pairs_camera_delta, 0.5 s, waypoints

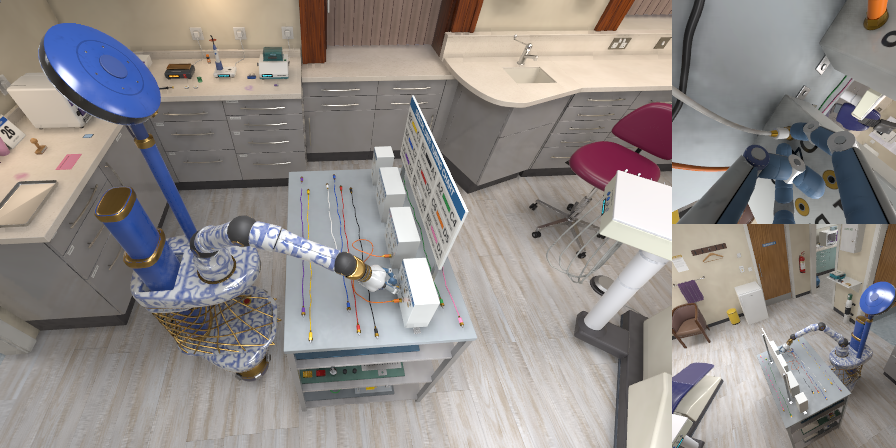R 203 224 1159, 70 40 59, 70 -54 -47, 25, tips 0 28 101, 14 8 147, -14 8 146. Base. Camera 1968, 2 -66 -75

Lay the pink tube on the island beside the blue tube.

position x=-25 y=-20 z=-16 rotation rx=+0.0 ry=-0.2 rz=+0.0 grip=+1 thumb thumb_x=+0 thumb_y=+1 thumb_z=+1 index index_x=+0 index_y=+0 index_z=+0 middle middle_x=-1 middle_y=+0 middle_z=+0 | base forward=+0 left=+0 turn_left=+0.0
